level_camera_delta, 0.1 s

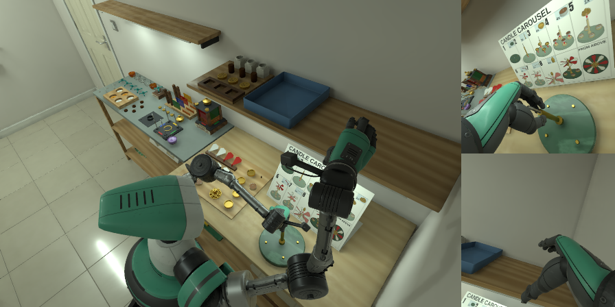R 226 456 482, 18 64 75, 58 -68 45, 96, tips 15 -12 123, 21 106 124, 4 106 125, -13 107 122, -28 104 102. L 125 972 560, 4 100 -1, -31 0 -95, 10, tips 15 -31 124, 24 -56 126, 6 -55 126, -10 -40 66, -21 -39 59. Base. Camera 1133, -6 70 71, 100 9 0

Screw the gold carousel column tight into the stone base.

R500500500i500500500m500500500r500500500 L500500499500509500498t500499500i500506500m500499499r500500500l500500500 B500500500
